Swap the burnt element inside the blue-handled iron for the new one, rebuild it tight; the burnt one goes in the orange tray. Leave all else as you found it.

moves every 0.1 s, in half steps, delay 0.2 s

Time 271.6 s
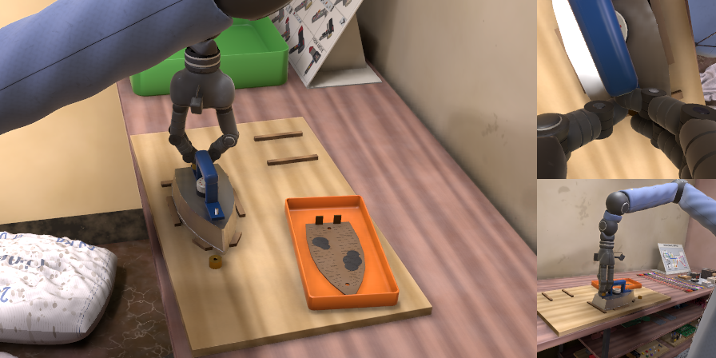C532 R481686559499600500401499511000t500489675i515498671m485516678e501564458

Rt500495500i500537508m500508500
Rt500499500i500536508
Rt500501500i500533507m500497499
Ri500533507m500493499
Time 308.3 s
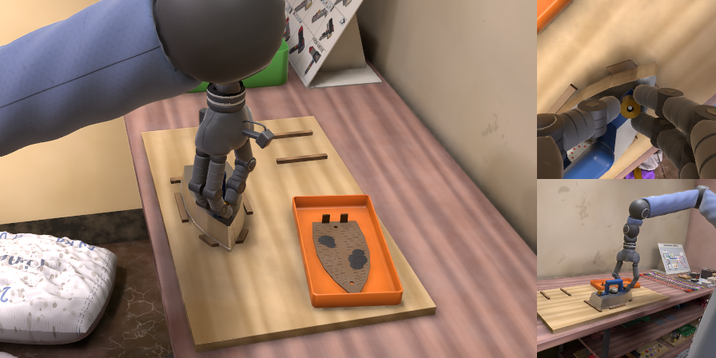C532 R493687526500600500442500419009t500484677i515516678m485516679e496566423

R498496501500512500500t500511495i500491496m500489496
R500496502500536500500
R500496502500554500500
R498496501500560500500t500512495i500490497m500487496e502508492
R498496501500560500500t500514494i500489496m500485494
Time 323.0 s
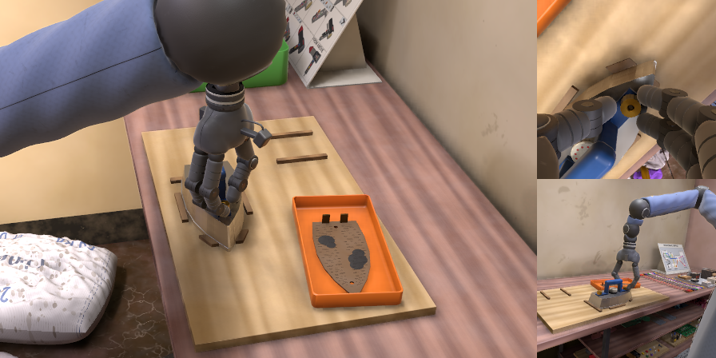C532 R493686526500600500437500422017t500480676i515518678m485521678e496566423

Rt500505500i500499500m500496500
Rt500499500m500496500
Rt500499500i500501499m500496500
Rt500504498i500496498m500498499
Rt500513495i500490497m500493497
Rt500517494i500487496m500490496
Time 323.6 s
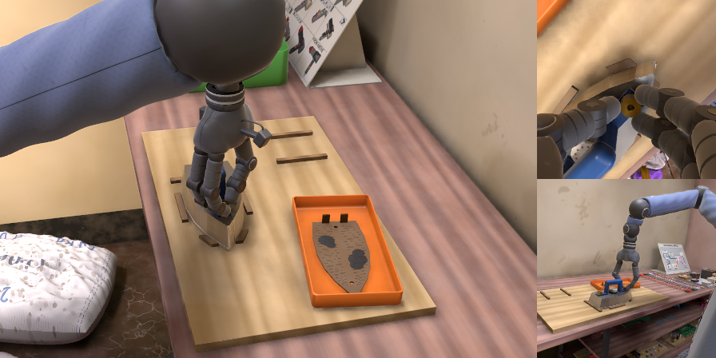C532 R493686526500600500437500422012t500482677i515517678m485516678e496566423

R496498501500502500500t500515494m500490496
R496498499500510500500m500490496
R496498499500520500500t500515493i500487495m500489495
R496498499500528500500t500517492i500486494m500487495
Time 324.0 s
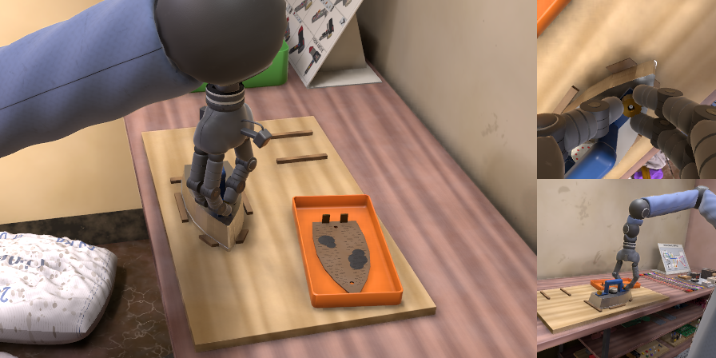C532 R493686526500600500435500424007t500485676i515515678m485515677e496566423

R496498499500528500500t500519491i500485494m500486494e501504494
R496498499500528500500
R496498499500526500500t500520491i500485494
R496498499500518500500
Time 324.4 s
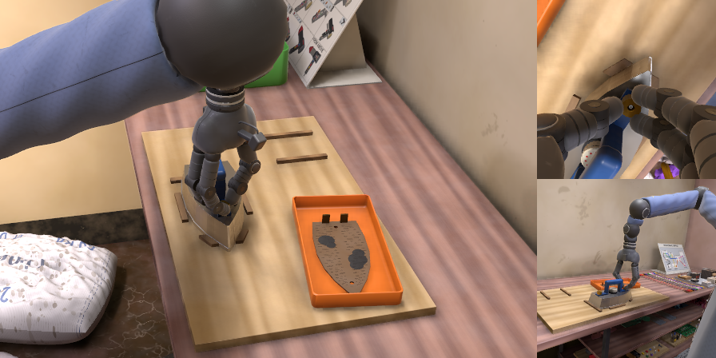C532 R493686526500600500422500437006t500486676i515514677m485514677e496567422

hold
R496498501
hold
Rt500515493i500490496m500490496
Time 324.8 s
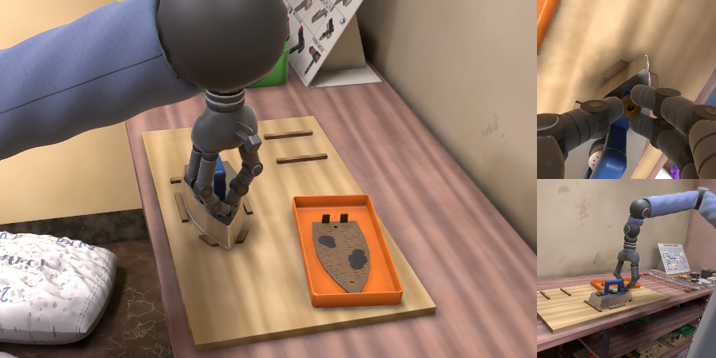C532 R493686526500600501417501444007t500485676i515514678m485515677e497567422

Rt500505498i500496499m500496499
Rt500499500i500501500m500501500
Rt500498500i500502500m500502500
Rt500497500i500503500m500503500
Rt500497500i500505500m500504500
Rt500491500i500510500m500510500
Ri500510500
Ri500506500m500505501
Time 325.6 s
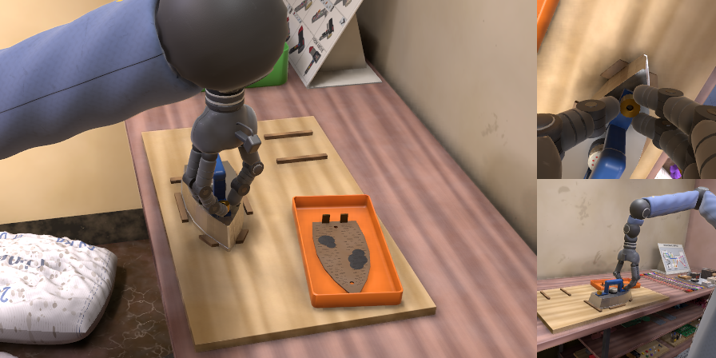C532 R493686526500600500417500444013t500482676i515517678m485517677e497567422

Rt500498500
hold
hold
R498498501500478500500
R498498501500458500500e498498500
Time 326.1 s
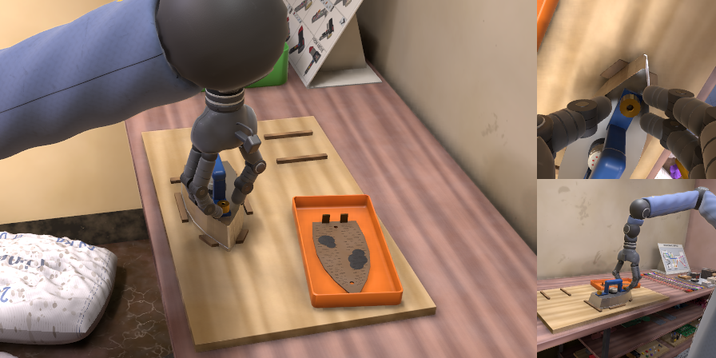C532 R493686526500600500417500444028t500474677i515525678m485525678e497567422

R498498501498458500500
R496498501498468500500
R496498501500482500500
hold
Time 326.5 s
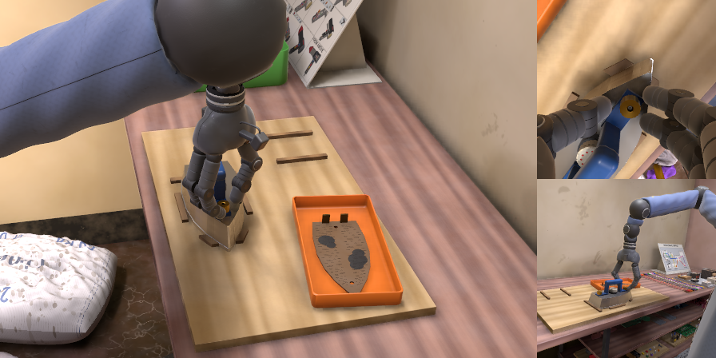C532 R493686526500600500433500425028t500474677i515525678m485525678e496566423

hold
hold
Rt500504500i500497500m500495500
Rt500505500i500496500
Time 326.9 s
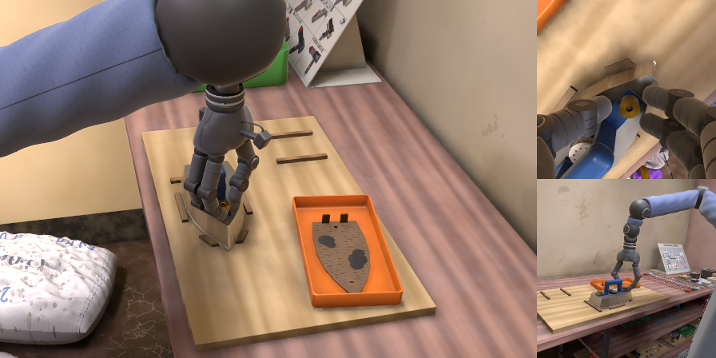C532 R493687526500600500437500422028t500474677i515525678m485525678e496566422

Rt500505500m500495500
Rt500505500i500496501m500495500
Rt500505500i500496500m500495500
Rt500505500i500496500m500495500
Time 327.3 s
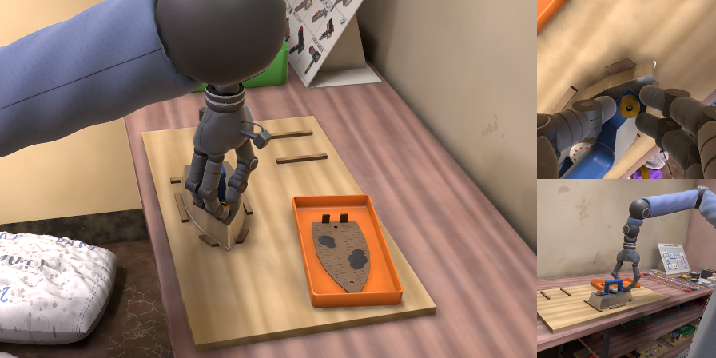C532 R493687526500600500437500422019t500479676i515522678m485520678e496566423

Rt500505500i500495500m500494500
Rt500499500i500495500m500494500
Ri500495500m500499499
Rt500505498i500498499m500496498
